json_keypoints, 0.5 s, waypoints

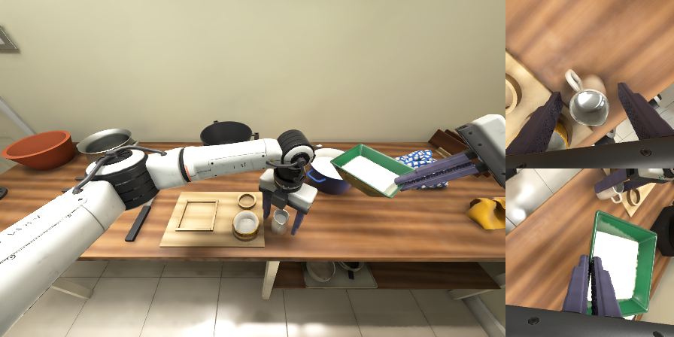R 423 -352 201, 22 57 -79, 69 48 54, 6. L 419 -81 40, -1 0 -100, -57 -82 1, 80. Base. Head 0 42. Camera 154 0 490, 74 0 -67, 0 -100 0
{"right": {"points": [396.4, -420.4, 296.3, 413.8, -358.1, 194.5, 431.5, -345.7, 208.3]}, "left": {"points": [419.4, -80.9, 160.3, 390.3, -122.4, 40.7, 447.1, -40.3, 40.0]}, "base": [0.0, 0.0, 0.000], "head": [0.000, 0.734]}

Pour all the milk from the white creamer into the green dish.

{"right": {"points": [396.0, -421.1, 298.1, 416.6, -356.5, 198.6, 430.5, -346.7, 209.9]}, "left": {"points": [418.9, -80.9, 160.2, 411.0, -92.0, 40.3, 425.6, -70.8, 40.1]}}
